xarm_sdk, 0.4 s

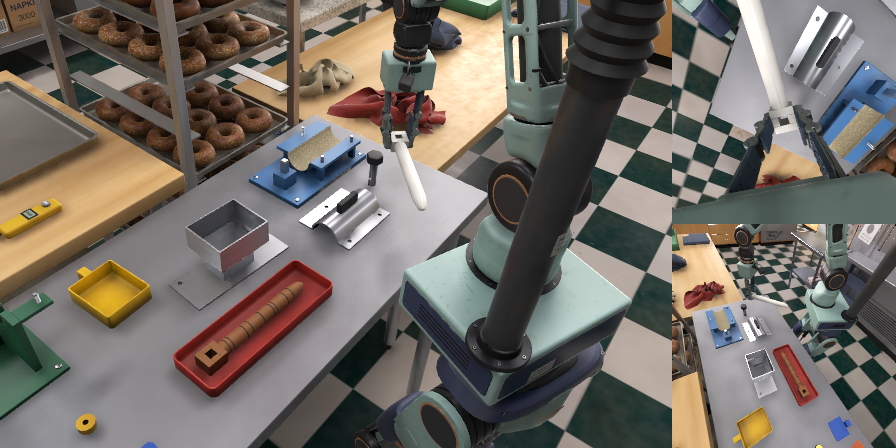R 436 -71 156, -1 -1 -100, 40 91 -1, 35. Base. Camera -368 606 822, 63 -41 -66, -52 -86 5
arm.set_servo_cartesian([436.1, -71.1, 155.7, -179.6, -0.2, 156.1])
arm.set_gripper_position(218)
base.move(0.0, 0.0, 0.0)

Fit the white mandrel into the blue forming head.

arm.set_servo_cartesian([466.1, -26.7, 155.8, -180.2, -0.2, 198.1])
arm.set_gripper_position(145)
base.move(-0.2, 0.1, 0.0)
